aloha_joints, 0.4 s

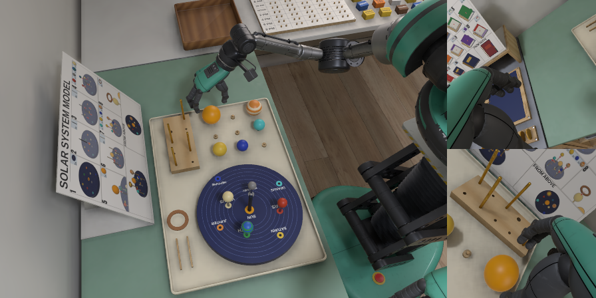R joints 23 40 10 104 41 -83 0, 536 -409 95, -1 -1 -100, 100 1 -1, 70, tips 15 4 125, 23 89 125, 6 90 126, -10 40 66, -21 39 59. L joints 71 75 -25 136 81 -100 52, 404 252 320, 0 -1 -100, -100 -1 0, 96, tips 15 12 123, 21 -106 124, 4 -106 125, -12 -107 122, -28 -104 102. Torso joints 203. Base. Camera 717 257 911, -17 -52 -84, -94 34 -2
[1.245, 1.318, -0.434, 2.371, 1.407, -1.738, 0.904, 1.00, 0.015, 0.012, 0.123, 0.021, -0.106, 0.124, 0.004, -0.106, 0.125, -0.012, -0.107, 0.122, -0.028, -0.104, 0.102, 0.394, 0.691, 0.182, 1.817, 0.709, -1.452, 0.009, 0.73, 0.015, 0.004, 0.125, 0.023, 0.089, 0.125, 0.006, 0.090, 0.126, -0.010, 0.040, 0.066, -0.021, 0.039, 0.059, 0.203, 0.000, 0.000, 0.000]

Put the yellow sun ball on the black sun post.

[1.245, 1.317, -0.434, 2.371, 1.407, -1.738, 0.904, 1.00, 0.015, 0.012, 0.123, 0.021, -0.106, 0.124, 0.004, -0.106, 0.125, -0.012, -0.107, 0.122, -0.028, -0.104, 0.102, 0.369, 0.679, 0.180, 1.805, 0.698, -1.417, -0.001, 0.73, 0.015, 0.005, 0.125, 0.023, 0.089, 0.125, 0.006, 0.090, 0.126, -0.010, 0.040, 0.065, -0.021, 0.039, 0.059, 0.203, 0.000, 0.000, 0.000]
